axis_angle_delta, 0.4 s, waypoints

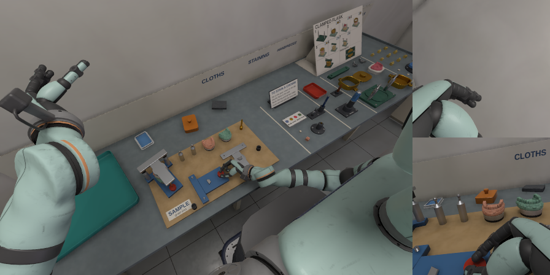R 386 36 45, 27 76 -59, 94 -34 -1, 2, tips 13 27 104, 14 46 104, 5 37 62. L 458 315 644, 75 -64 17, -66 -73 19, 81, tips 13 10 103, 18 -89 104, 3 -89 105. Base. Camera 63 234 827, 54 -24 -80, -50 -86 -8

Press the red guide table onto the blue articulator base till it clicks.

right position: -0.1 0.0 -1.5; rotation: -0.59 0.80 -0.09 0.4; gripper: 0.0; thumb: 0.0 0.9 -0.2; index: 0.1 -0.4 -0.1; middle: 0.0 0.0 -0.5
left position: -0.1 0.0 0.0; rotation: 0.24 0.97 0.01 0.1
base: 0.0 0.0 0.0
